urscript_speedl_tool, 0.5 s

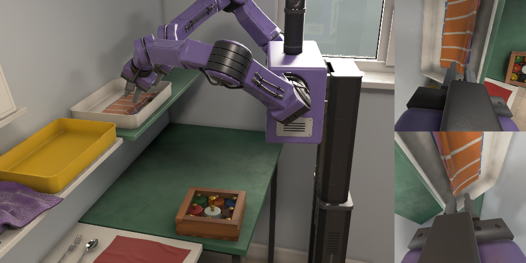R -172 491 1549, -35 81 47, -83 -50 26, 22. L -225 490 1386, -35 81 47, 82 51 -27, 22. Base. Camera 1709, -1 41 91, 100 3 0

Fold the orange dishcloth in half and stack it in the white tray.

speedl(in_tool([-0.018, 0.000, -0.052, 0.00, 0.00, 0.00]), a=5) # right
rq_move(196) # right
speedl(in_tool([0.019, -0.001, -0.053, 0.00, 0.00, 0.00]), a=5) # left
rq_move(195) # left
set_base([0.000, 0.000, 0.000])
